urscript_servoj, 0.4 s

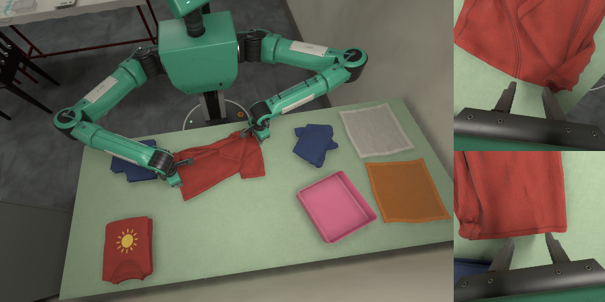R joints 98 41 -100 104 -85 84 -48, 577 -181 84, -1 0 -100, 94 33 -1, 56. L joints 106 52 -109 131 93 -79 7, 430 207 72, 0 0 -100, -94 -35 0, 47. Torso joints 480. Base. Camera 865 58 947, -41 0 -91, 13 99 -6
servoj([1.7163, 0.7110, -1.7504, 1.8066, -1.4828, 1.4661, -0.8301]) # right
rq_move(126) # right
servoj([1.8467, 0.9135, -1.9095, 2.2813, 1.6181, -1.3731, 0.1174]) # left
rq_move(147) # left
set_torso([0.480])
set_base([0.000, 0.000, 0.0000])

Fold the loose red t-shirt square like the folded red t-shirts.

servoj([1.6910, 0.7112, -1.7607, 1.8055, -1.5068, 1.4449, -0.8233]) # right
servoj([1.7981, 0.9039, -1.9307, 2.2531, 1.5654, -1.3434, 0.1559]) # left
